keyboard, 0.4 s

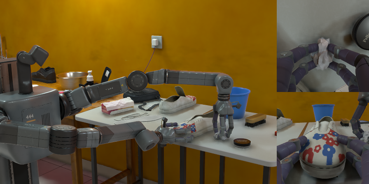R 208 660 1874, 70 7 71, 71 0 -70, 65, tips 22 -44 176, 22 41 176, -22 64 176, -22 -66 176. L 411 667 1831, 0 100 0, 17 0 -99, 17, tips 22 18 175, 22 -18 176, -22 -22 176, -22 21 176. Camera 1545, 0 23 97, 100 2 0

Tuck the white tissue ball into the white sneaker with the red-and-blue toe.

R> x25 thumb 0 7 -1 index 0 -13 -3 middle 0 -17 0 ring 0 17 0 L> r4 x16
